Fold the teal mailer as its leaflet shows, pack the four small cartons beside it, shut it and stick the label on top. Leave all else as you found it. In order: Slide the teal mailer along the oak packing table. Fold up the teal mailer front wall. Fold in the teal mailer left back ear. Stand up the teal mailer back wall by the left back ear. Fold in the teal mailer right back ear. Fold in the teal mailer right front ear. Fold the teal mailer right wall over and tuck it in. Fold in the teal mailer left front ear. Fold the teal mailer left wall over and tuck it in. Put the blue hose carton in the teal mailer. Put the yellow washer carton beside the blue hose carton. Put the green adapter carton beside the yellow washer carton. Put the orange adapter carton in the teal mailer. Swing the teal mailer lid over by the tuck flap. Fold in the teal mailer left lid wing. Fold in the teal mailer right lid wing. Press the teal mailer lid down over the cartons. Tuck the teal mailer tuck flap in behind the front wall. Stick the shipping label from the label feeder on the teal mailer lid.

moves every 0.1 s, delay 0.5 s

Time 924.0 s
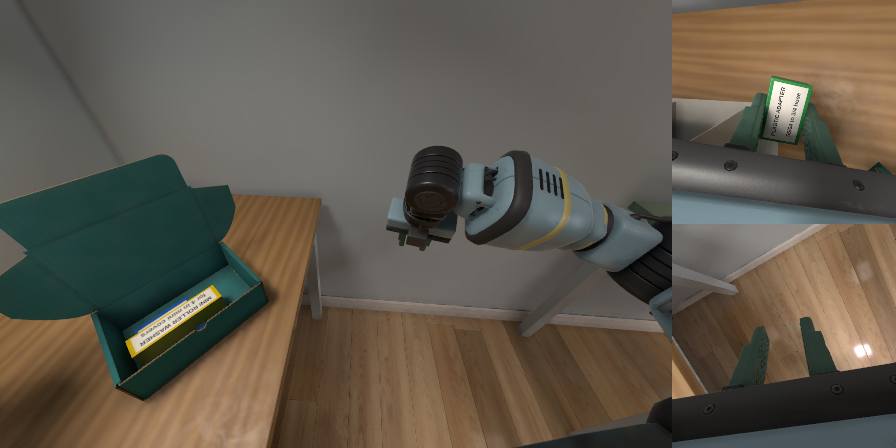C541 R542594343514594532593499463032e604558298 L358575279452584477524538589035e370495224 E492542

L555520526504508493500e503522536
L554520531505509493500e506524538
L550519539506509492500e507529538
L545518545507509491500e507532535
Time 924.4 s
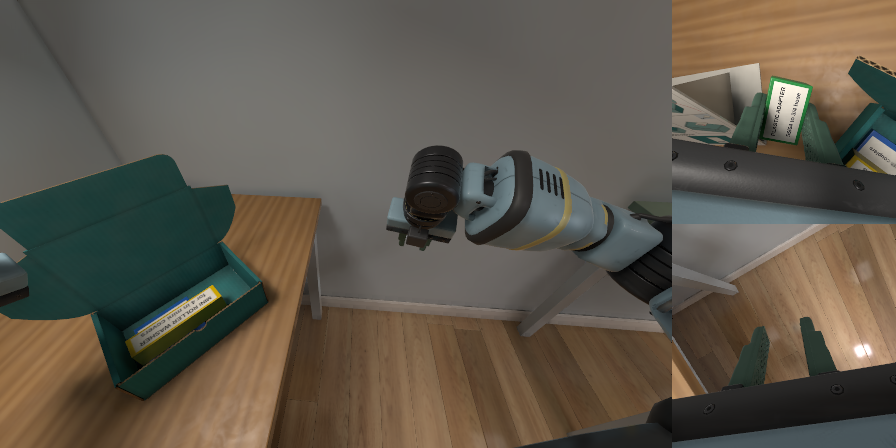C541 R542594343514594532593499463032e604558298 L383583287454587482538537585035e374496240 E492542

L535516553508509491500e507531530
L525513560509510492500e508529526
L517511564510509492500e510523522
L512511562510508492500
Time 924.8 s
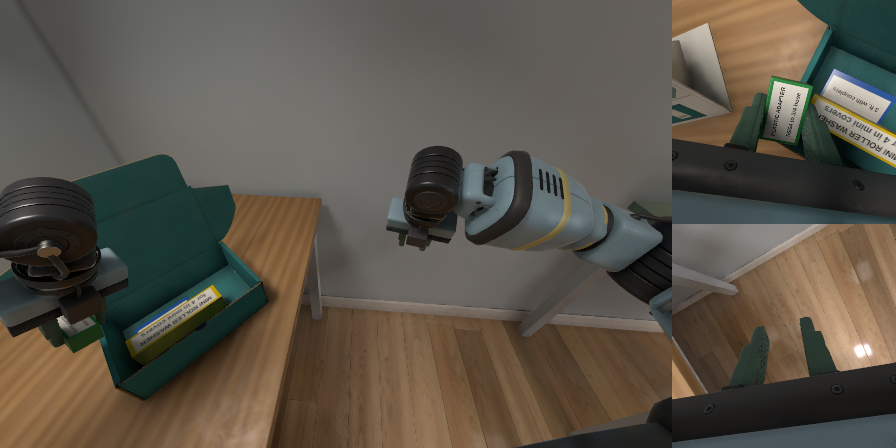C541 R542594343514594532593499463032e604558298 L406591300461592493552528581035e377506257 E492542

L507514550509505493500
L504516535507502495500
L501511519505501498500
L499504508
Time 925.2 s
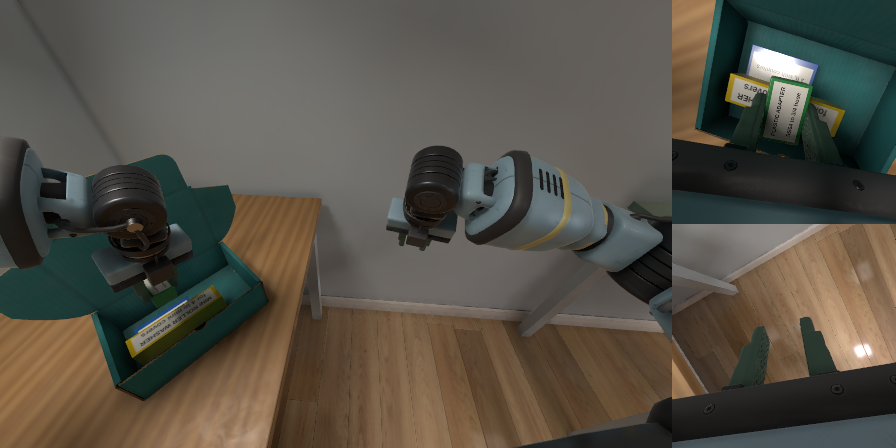C541 R542594343514594532593499463032e604558298 L419597323472596508565513575035e382518269 E492542

hold
hold
L499517500
Re500499500 L499535500e501519506
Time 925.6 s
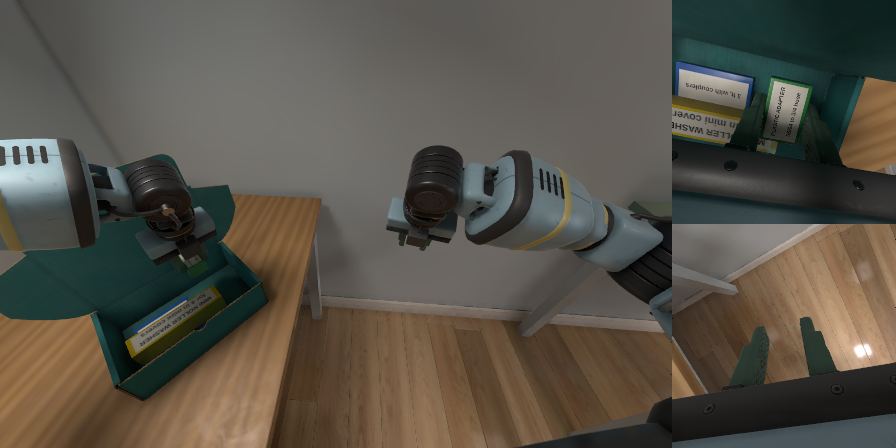C541 R542594342514594532593499463032e604558298 L422602338480596517569502572035e385522274 E492542

L499544500
R501500501500501500540 L500541500
R508502501499507502540 L500535499e503521506
R516504503498515503540 L500527499500500499512e500521503
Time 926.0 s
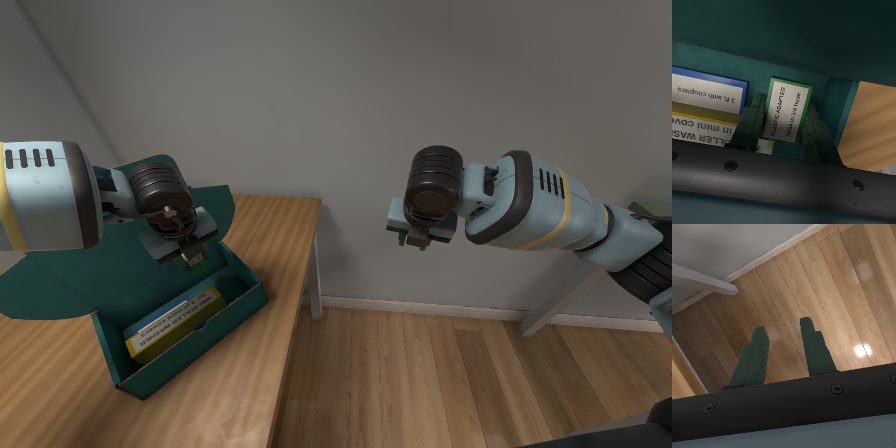C541 R542594343514594532593499463032e604558298 L422605339480596519569500572035e386524275 E492542

R522505504498520504500 L500516500e499514501
R523506504497521504500
R525506504497522504500
R525505505498523503500
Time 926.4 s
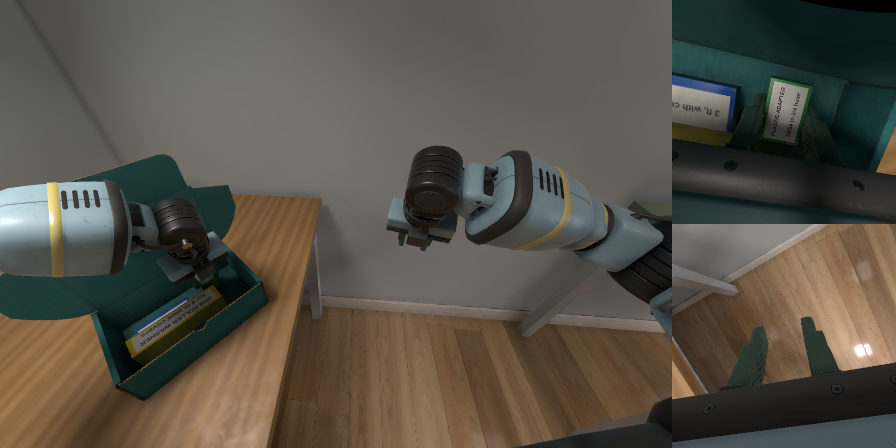C541 R542594343515594532592499461042e604557298 L422621339479596519569501572035e388531278 E492542

R525506505498523502500
R524506505498523502500e507496496 L500496500
R524505505499523501500e509489496 L500478500
R525505505499523501500 L500457500
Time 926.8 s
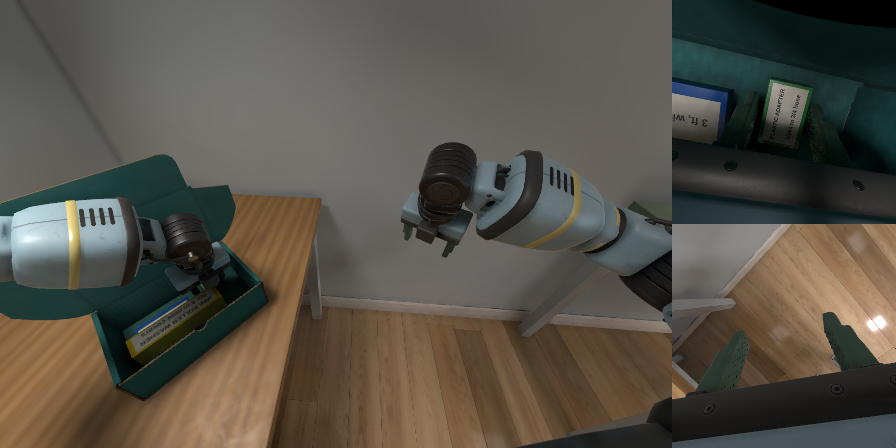C541 R553597344517596523574502433075e608559294 L422627339480596519569500572047e387537278 E492542

R525505504499523500500 L500443500501500501500e494471490
R525505504499523500500e502502498 L501438497e493470487
R525505505499523499500e503501497 L502440486501500502500e491469483
R524506505499523499500 L503445473502499503500e488470478
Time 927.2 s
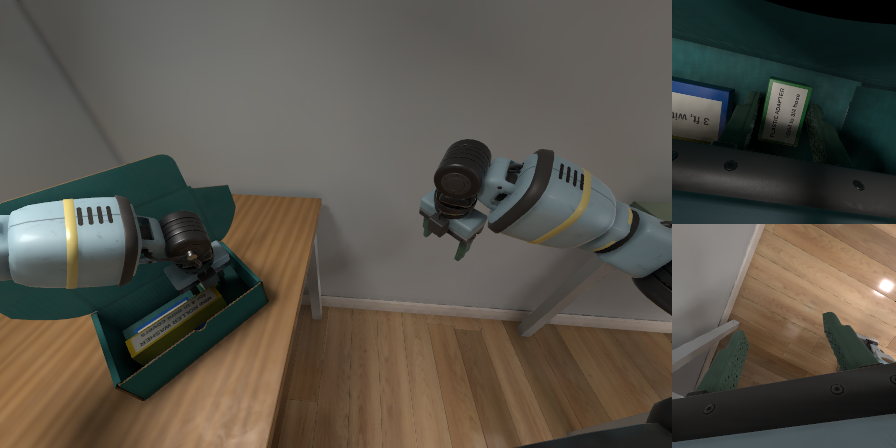C541 R563599346520597514550502414075e611559293 L422625339480596519569500572047e387537278 E492542

R522505504500521498500 L506453460503499504500e487472475
R521504503500519498500 L507461452503500504500e486476473
R518503503500516498500 L507468454502500503500e488482476
R513503503500512498500 L506475462502500502500
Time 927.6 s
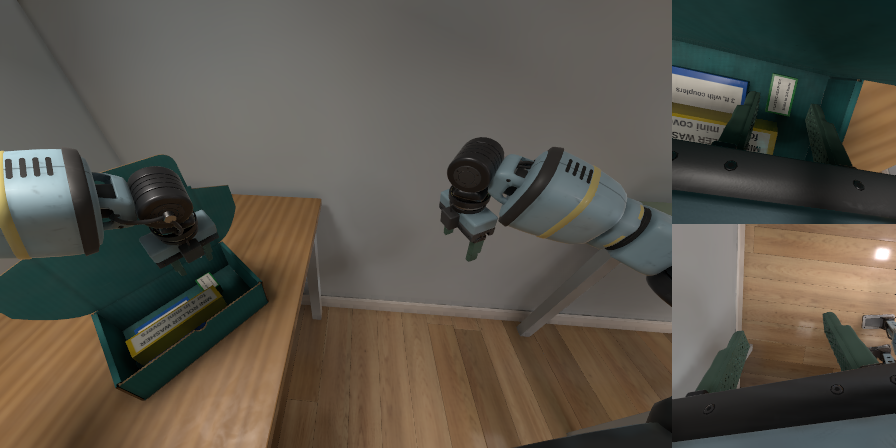C541 R575602348524597503513500401075e613558291 L422597337479596521570500572047e383522272 E492542

R506502502500507498500 L503486479
R502500501 L501496493
hold
hold
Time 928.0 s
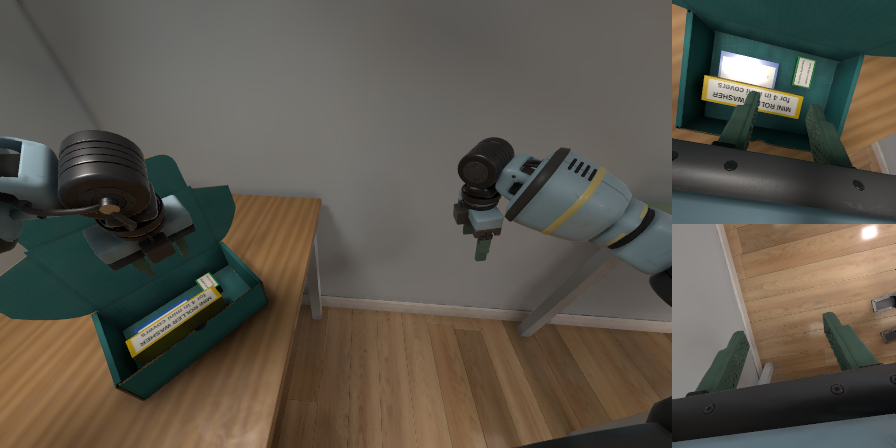C541 R584603349526596495484500401075e614558290 L424579318474593525569500572047e377512261 E492542

hold
hold
hold
L501500500
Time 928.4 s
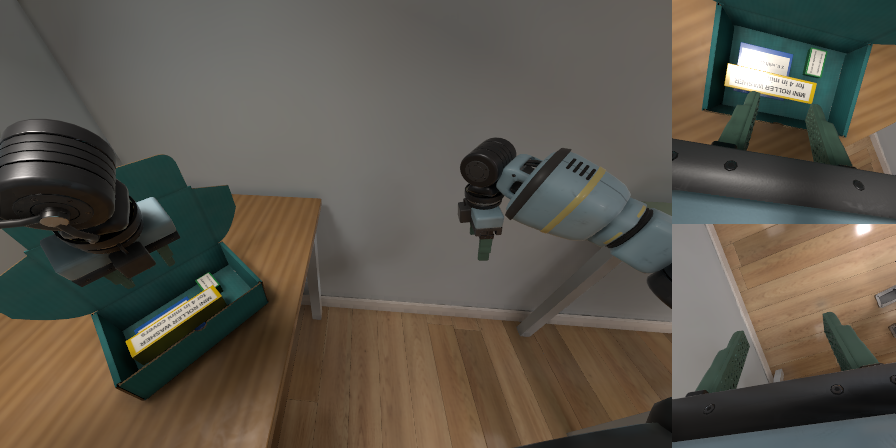C541 R586604350527596493478500403075e614559291 L425576312473593526569500572047e376509258 E492542

R500500499
hold
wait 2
B500500501
B501498505
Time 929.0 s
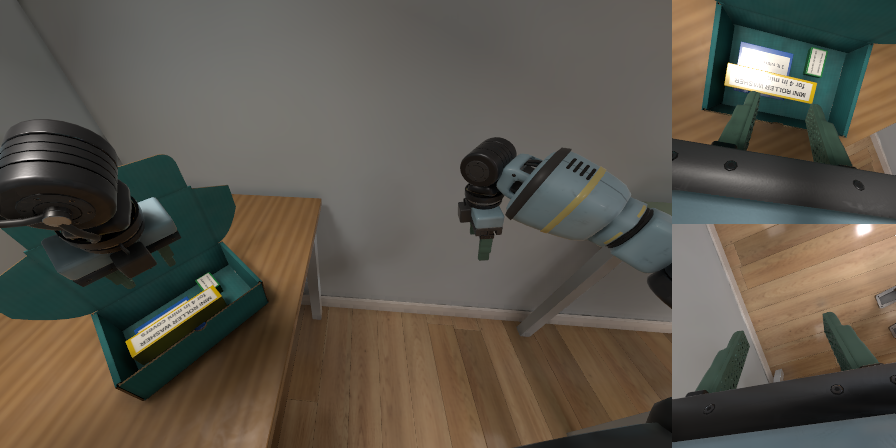C541 R586604350527596494478500402075e614558290 L426576312473593526569500572047e376509258 E492542

B503496512
B506493520
B508490527
B509488533
B510487539
B512485545
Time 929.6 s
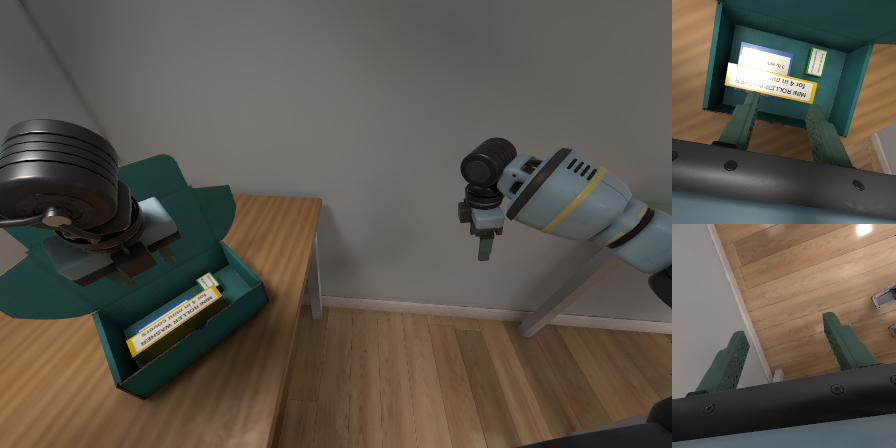C541 R586604350527596494478500402075e614559291 L426576312473593526569500572047e377509258 E492542

B514482550
B515480556
B517479561
B518478565
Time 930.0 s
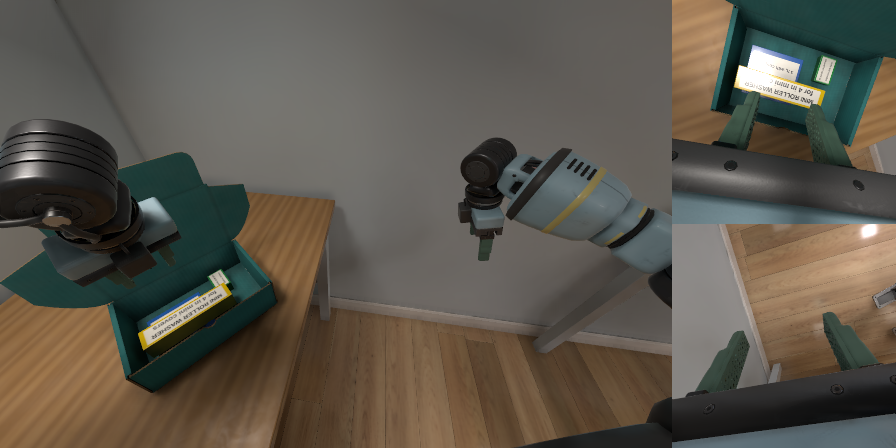C541 R586604350527596494478500402075e614559290 L425576312473593526569500572047e376509258 E492542

B519477569
R500500501 B520476573
B522474577
B522473580
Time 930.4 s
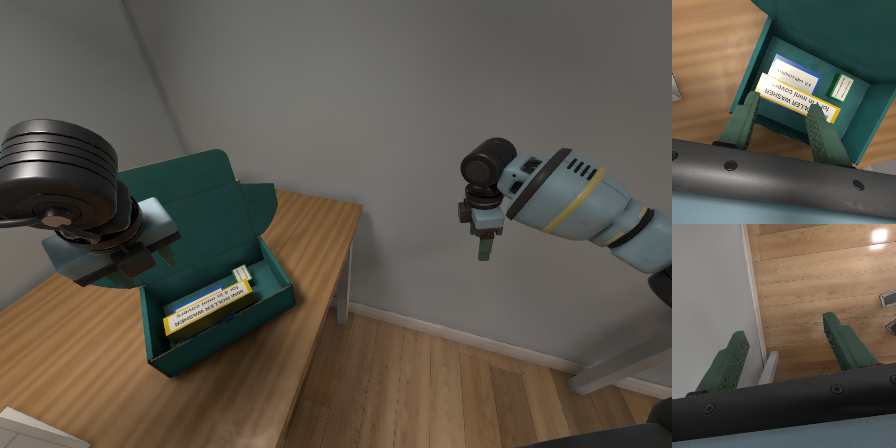C541 R586604350527596494478500402075e612559294 L425576312473593526569500572047e376509256 E492542

B523473582
B523472583
B524472584
B524472584
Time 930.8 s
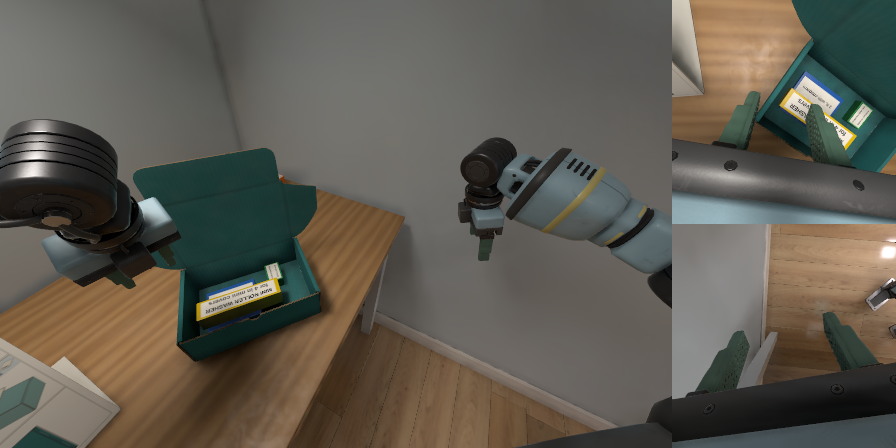C541 R586604350527596494478500402075e614559291 L425576312473593526569500572047e376509258 E492542

B524471584
B524471584
B523472583
B523473582
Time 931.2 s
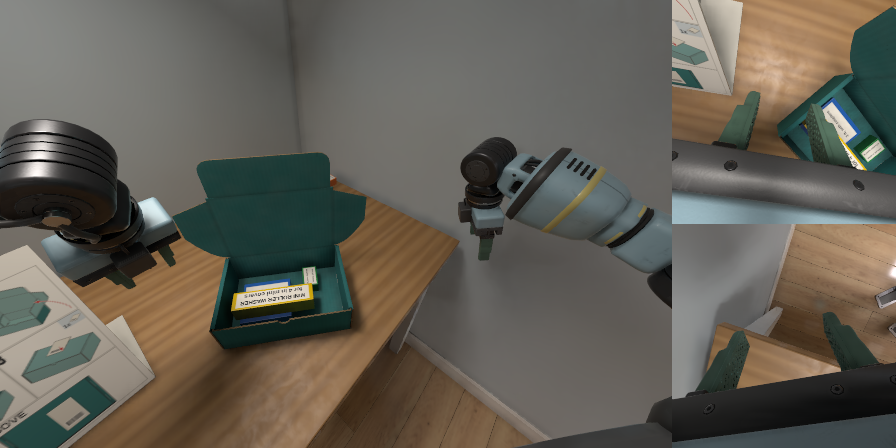C541 R586604350527596493478500403075e612558296 L426576312473593526569500572047e376509255 E492542

B522474579
B521475576
B520475573
B520476570
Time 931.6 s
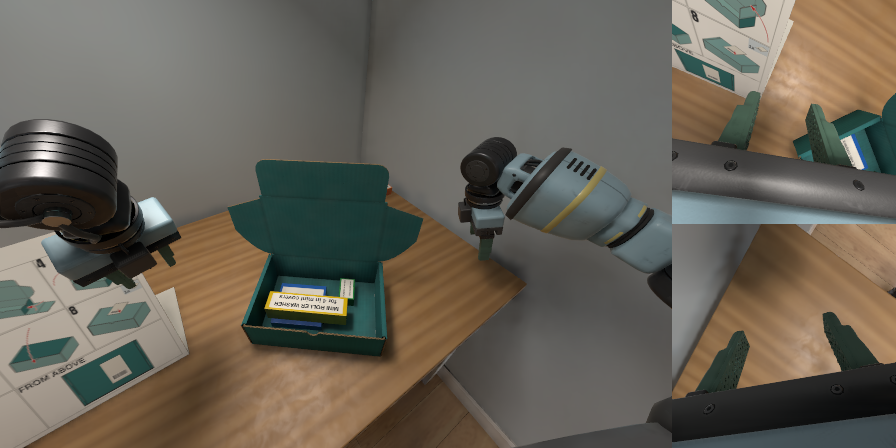C541 R586604350527596493478500403075e612558295 L425576312473593526569500572047e376509255 E492542

B518478566
B517479561
B515481556
B514483550
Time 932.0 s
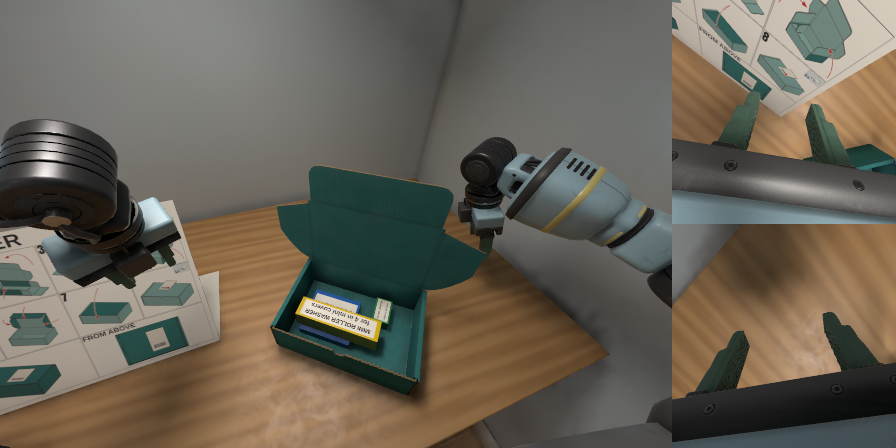C541 R586604350527596493478500403075e612558295 L425576312473593526569500572047e376509256 E492542

B512485545
B510486539
B508488533
B507491526
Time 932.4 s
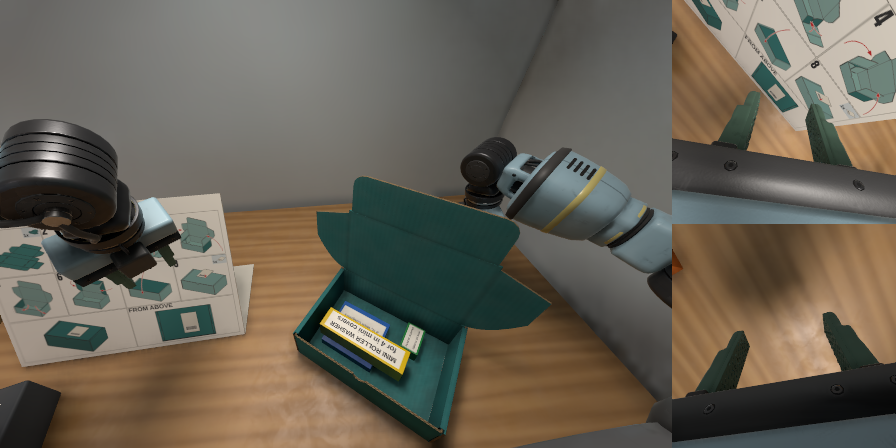C541 R586604350527596493478500402075e613558290 L425576312473593526569500572047e376509258 E492542

B505493519
B504495513
B502498507
hold
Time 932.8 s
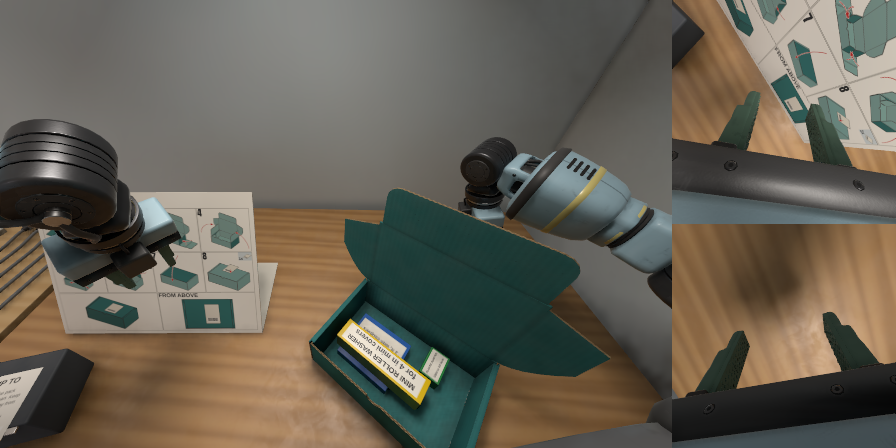C541 R586604350527596493478500402075e614558290 L426576312473593526569500572047e376509258 E492542

hold
hold
L500500500
hold
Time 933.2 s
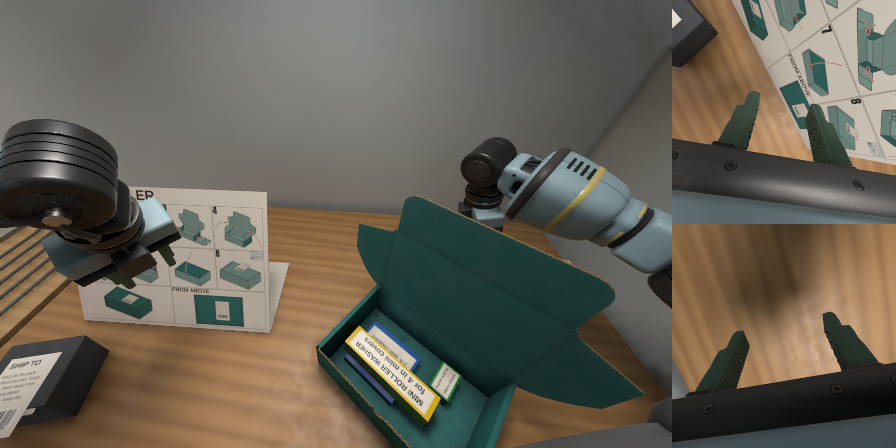C541 R586604350527596493478500402075e614558290 L426576312473593526569500572047e376509258 E492542

hold
hold
hold
L499500500500499499500
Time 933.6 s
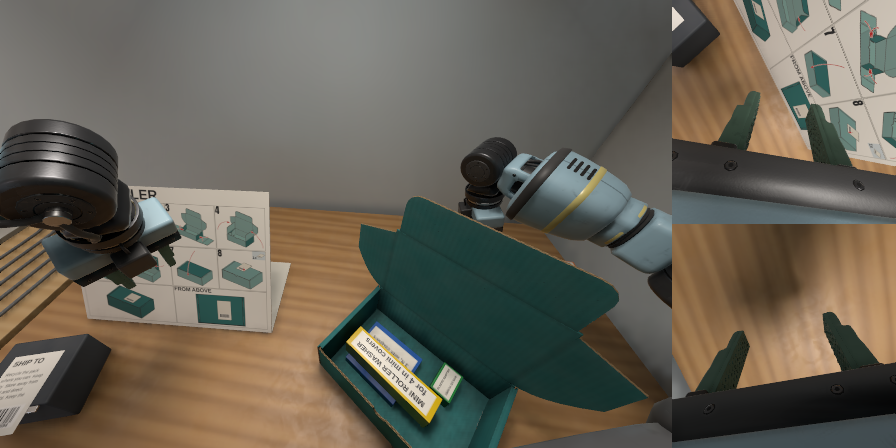C541 R586604350527596494478500402075e614559291 L426576312473593526569500572047e376509258 E492542

L498500499500497499500
L497499498501496498500e498497495
L496499498501495497500
L494498498501493495500e496495490
L493498497501491494500e496493488
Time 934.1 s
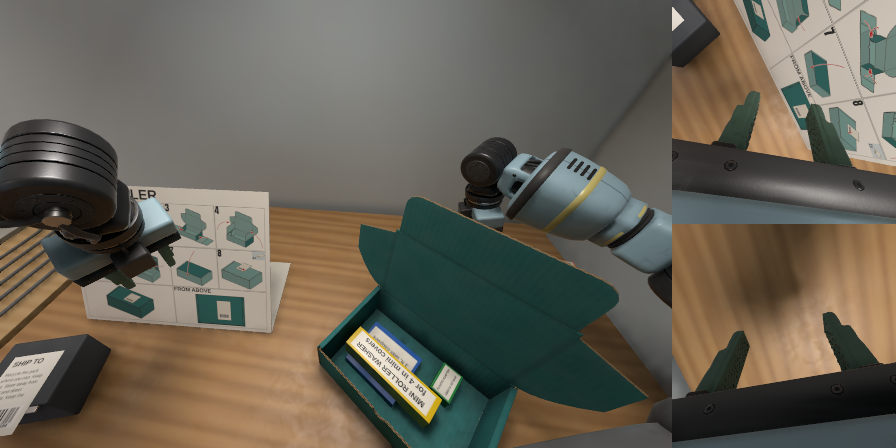C541 R586604350527596494478500402075e614558290 L425576312473593526569500572047e376509258 E492542

L493498496501490494500e496492487
L492498496501488493500e495494486
L492497496502486491500e493495483
L491496496502485490500e492495481
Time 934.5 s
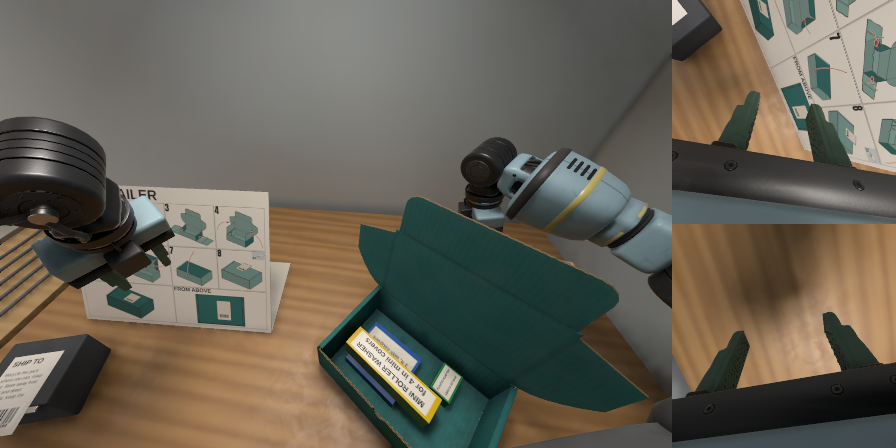C541 R586604350527596494478500402075e614558290 L423575311476594525563495578047e375508255 E492542

L491495495502484489500e492495480
L492495495503482488500e492496478
L493495495503480486500e492497476
L493494496503479484500e491498474
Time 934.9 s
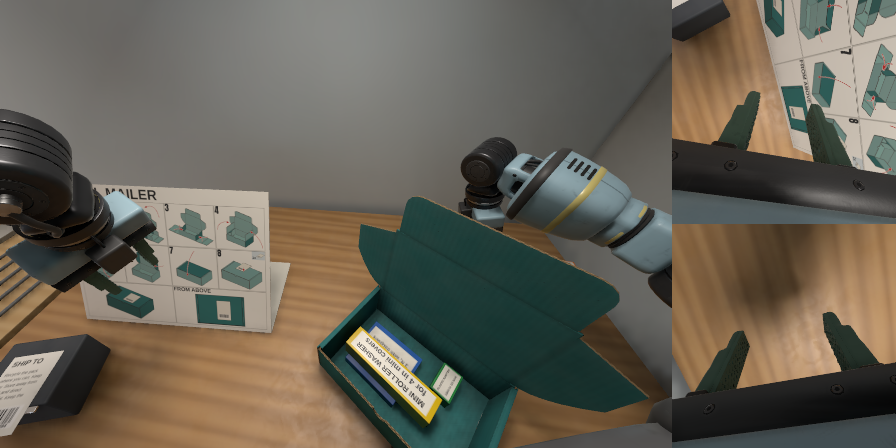C541 R586604350527596494478500402075e614558290 L420574310483596523547487587047e372505248 E492542

L493492497503478482500e491500473
L495492497503477481500e491502473
L496491499503476479500e491505473
L498489500503476478500e490506472
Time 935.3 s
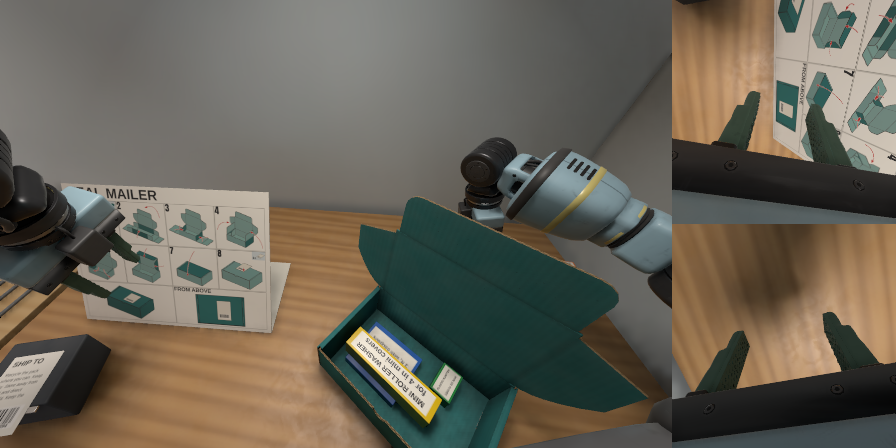C541 R586604350527596493478500402075e614558290 L416572308495597524519478596047e369504239 E492542

L498487501503475476500e491509473
L499485503503474474500e491511473
L500484505503474472500e491515474
L500482507502475470500e492517476
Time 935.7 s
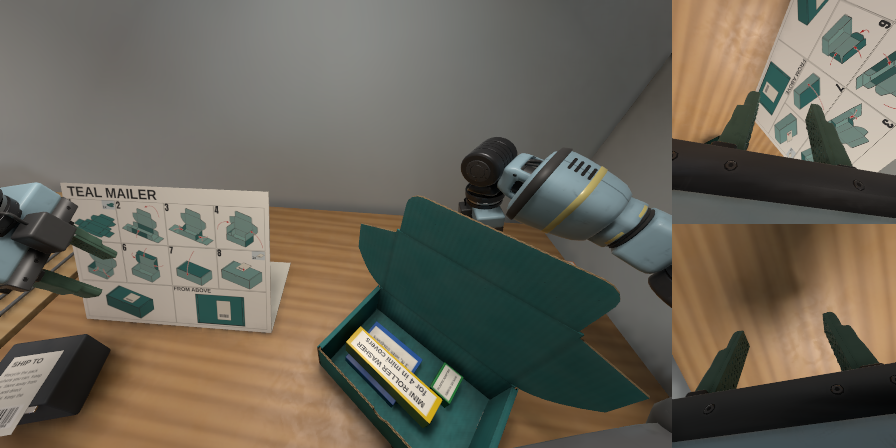C541 R586603350527596494478500402075e614558290 L414569307511595528484474595047e366504230 E492542

L500481508501476468500e492520478
L500479510501476467500e492522480
L500477511500477466500e492524483
L499477512499479464500e493525486
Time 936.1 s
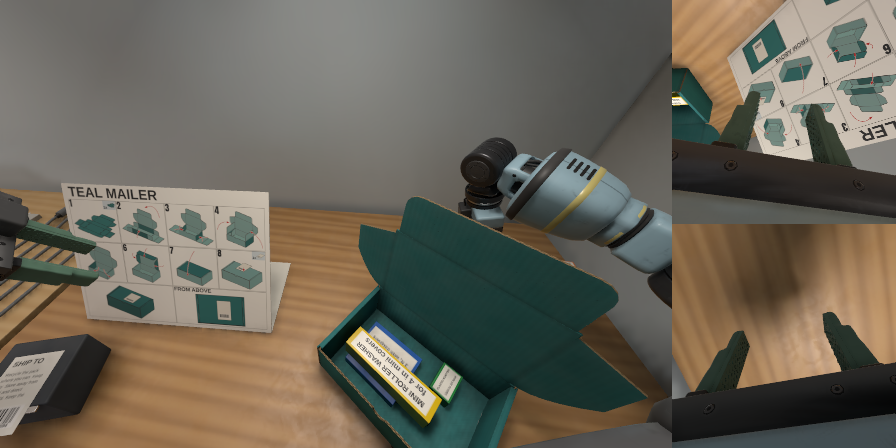C541 R586604350527596494478500402075e614559291 L414562308536583543437488577047e360510216 E492542

L498476513499480463500e494526489
L497476513498482462500
L497476514497484461500
L496478515495486461500e496527502
